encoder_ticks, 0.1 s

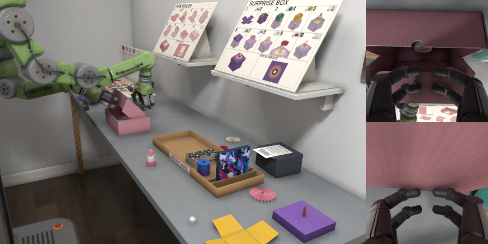R joints -15 23 40 40 154 122 51, 597 16 85, -1 28 -96, -26 92 28, 20, tips 19 -18 130, 18 18 131, -18 18 130, -18 -18 131. L joints -45 -38 40 104 -25 -73 -19, 472 26 123, 88 0 -47, 0 100 0, 20, tips 19 18 130, 18 -17 130, -18 -18 130, -18 17 130. Torso joints 706. Base. Camera 93 -1421 533, 43 84 -33, 89 -45 1
1874,2312,2503,2498,3800,3439,2625,20,19,-18,130,18,18,131,-18,18,130,-18,-18,131,1531,1613,2504,3229,1760,1218,1836,20,19,18,130,18,-17,130,-18,-18,130,-18,17,130,706,0,0,2048

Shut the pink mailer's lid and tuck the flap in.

1875,2258,2537,2543,3812,3438,2590,21,19,-19,131,18,18,131,-18,19,130,-18,-18,131,1564,1613,2559,3212,1921,1111,1778,21,18,18,131,18,-18,130,-18,-19,131,-18,19,131,706,0,0,2048
